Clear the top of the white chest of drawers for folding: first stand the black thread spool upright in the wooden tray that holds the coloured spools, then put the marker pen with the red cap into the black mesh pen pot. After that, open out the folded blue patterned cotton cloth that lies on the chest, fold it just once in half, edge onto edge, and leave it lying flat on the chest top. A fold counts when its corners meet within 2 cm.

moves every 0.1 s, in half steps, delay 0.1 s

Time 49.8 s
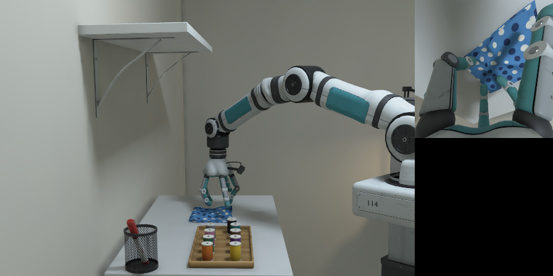C507 R508605673499600500400499508056t500464647i612464630m521529646r479529646l388464629e568505599

R504520499
R504524499
R502518499i502499498
R500514498
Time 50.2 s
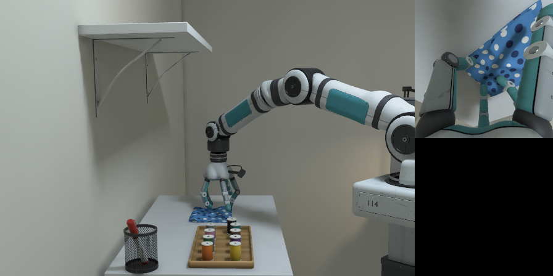C507 R509608674499600500400499508056t500464647i611464631m521529646r479529646l387464629e568507600

R500514498i502499498
hold
hold
hold
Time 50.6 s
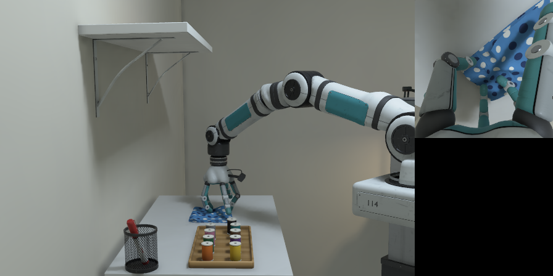C507 R508611674499600500400499508056t500464646i613463629m521529646r479529646l387464629e567509600

R501500496t500501500m499500500
Rt500505500m497497500r502497500
hold
R500502498t500505500
Rt500505500m498497500r503497500
Rt500505500m498497500
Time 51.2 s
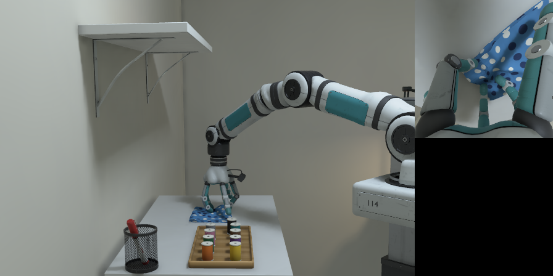C507 R508611674499600500400499508048t500469646i613463629m519526646r481526646l387464629e567509600

Rr502497500
Rt500505500m498497500r502497500
Rt500504500m497497500r502497500
Rt500504500m497497500r503497500
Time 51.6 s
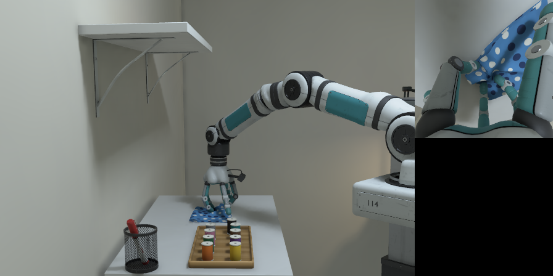C507 R508611674499600500400499508041t500474646i613463629m518524646r482524646l387464629e567509600

Rt500504500m497497500
Rt500504500m497496500r503497500
Rt500504500r503497500
Rt500504500m497496500
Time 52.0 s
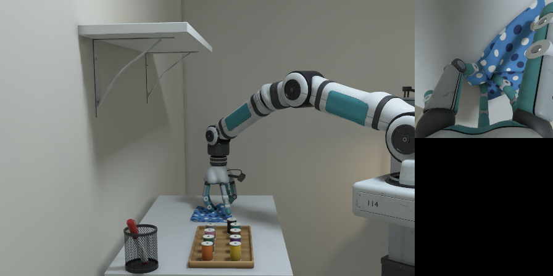C507 R508611674499600500400499508032t500479646i613463629m515521646r485520646l387464629e567509600

R503502497t500504500m497496500r503497500
Rt500504500m497496500r503497500
Rt500504500m497496500r503497500
Rt500504500m496496500r503497500
